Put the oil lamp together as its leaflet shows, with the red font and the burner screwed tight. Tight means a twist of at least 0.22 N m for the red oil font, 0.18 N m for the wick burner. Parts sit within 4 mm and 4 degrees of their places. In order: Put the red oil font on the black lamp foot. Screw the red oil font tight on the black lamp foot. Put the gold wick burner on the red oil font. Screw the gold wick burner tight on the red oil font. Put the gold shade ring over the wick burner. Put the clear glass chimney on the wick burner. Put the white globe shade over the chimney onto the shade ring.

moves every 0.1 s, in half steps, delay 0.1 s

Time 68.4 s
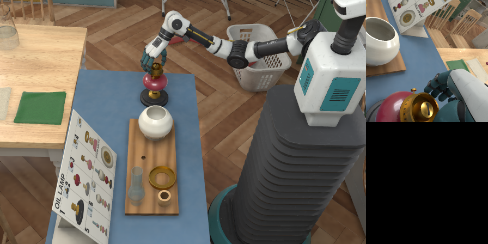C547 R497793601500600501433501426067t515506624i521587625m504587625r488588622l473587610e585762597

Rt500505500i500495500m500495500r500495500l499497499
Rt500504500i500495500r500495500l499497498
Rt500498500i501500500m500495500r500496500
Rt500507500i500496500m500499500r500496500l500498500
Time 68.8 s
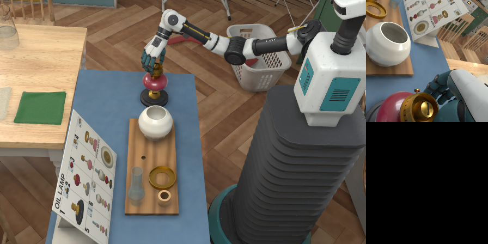C547 R498793601500600500441500419054t515512624i521581626m504582625r488581622l473581610e583760597

Rt502524496i499488498m500496499
R503496499500518500500t503538490i499480496m500492498
R503496499500558500500t503538489i499480496
R502496497500590500500t503533492m500491499r500497500l500497500
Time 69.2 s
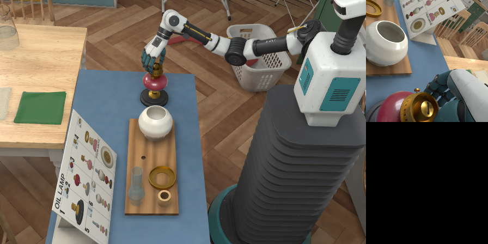C547 R498793602501600500428501431049t515516624i521581625m504579625r488577622l473579609e587764598

R501496496500608500500t502526494i499483498m500492499
R499496497500614500500t502520496i499486498m500494499
R499496497502616501500t502515498i500490499m500496499
R501496498502616501500t502511499i500492500m500498500
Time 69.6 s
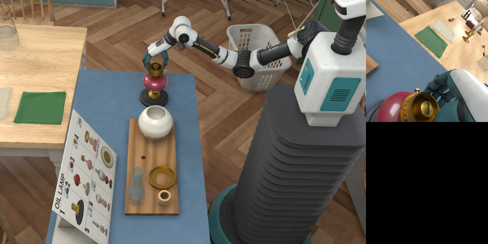C547 R498793601501600499400501492050t514515624i521580625m504579625r488574622l472576609e593773592

R500496500502614501500t501508499i500494500m500499500
R500496500503614499500t502507500i499495500
R501496498503616499500t502508499
R503496499503618499500t502512499i499495499
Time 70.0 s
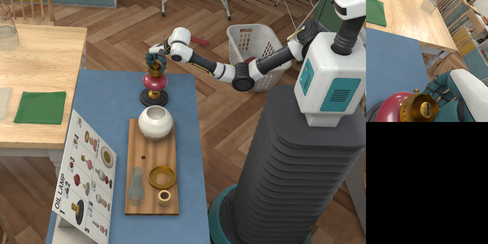C547 R498793601500600499426501567051t514513625i521579626m504579625r488574622l472576609e590776575

R503496499503614499500t502516498i499492499m500498500
R503496499503610499500t502518498i500491499
R503496499503596499500
R502496501501584498500t503516498
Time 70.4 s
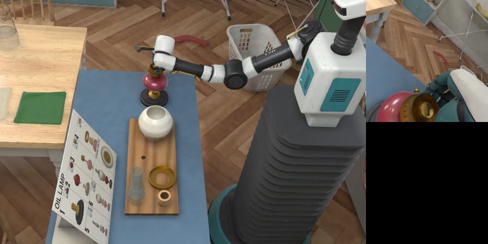C547 R498793601500600500496500600050t513514624i521579625m504579625r488574622l472576609e578765565

R502496501501568498500t503511499i499494500
R503494502502540501500t501503500i500498500m500499500
R504494501502512501500t501498500i500501500m500501500r500501500l500501500
Rt501497500i500503500m500504500r500504500l500504500
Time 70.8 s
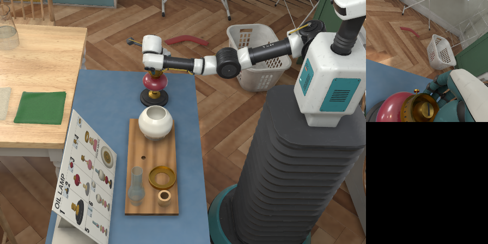C547 R498793601500600500534500594052t513513624i521580626m504579625r488574622l472576609e569750564

R503496499500490500500t501495500i500506500m500506500r500507500l500507500
R503496499500462500500t502492500i500508500m500508500r500513500l500513499
R503496499500436500500t502494500
R504498498500420500500t501498500
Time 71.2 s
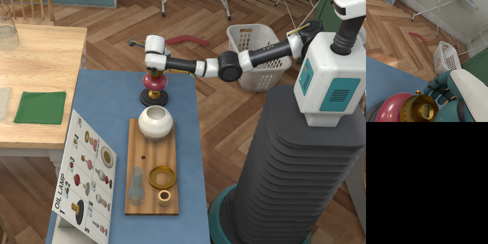C547 R498793602500600500516500599066t514506624i521587626m504586625r488585622l472587609e571755564

R501496498500406500500
R501498498500396500500
R501496498500390500500
R501496498500388500500
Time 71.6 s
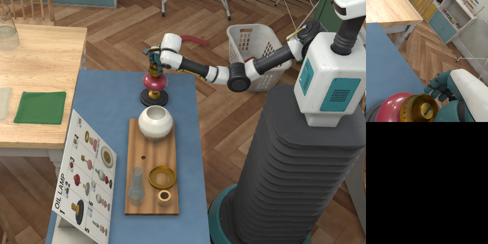C547 R498793601501600500441501581068t515505624i521589626m504588625r488588622l472590609e586773569

R501496498500386500500
R501496498499386502500
R501496498499388502500
R502496497499388502500
